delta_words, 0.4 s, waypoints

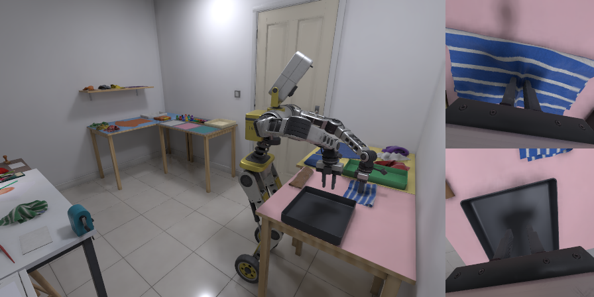R 510 542 939, 7 100 -5, 77 -9 -63, 30. L 773 656 1080, 0 100 0, -64 0 -77, 16. Base. Camera 1429, -1 34 94, 100 2 0

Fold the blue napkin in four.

R right 0 L down 1 tipaway 0 open 7 B500500500
